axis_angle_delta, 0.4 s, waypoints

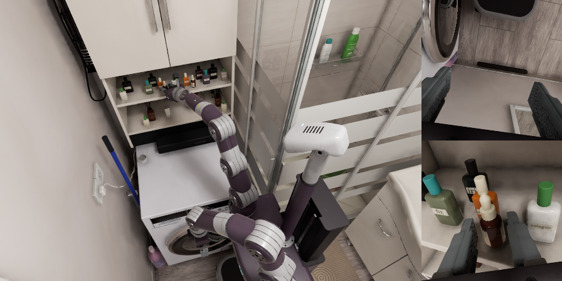R 288 -789 1232, 39 -87 -30, -91 -41 0, 37. L 281 -57 999, 0 0 -100, 0 100 0, 94. Camera 293 330 2062, -13 -64 -76, -97 24 -4

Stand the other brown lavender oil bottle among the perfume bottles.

right position: -2.9 6.5 0.0; rotation: -0.85 -0.40 0.34 0.2; gripper: 0.6
left position: 0.0 0.1 0.0; rotation: -0.87 -0.50 -0.01 0.2
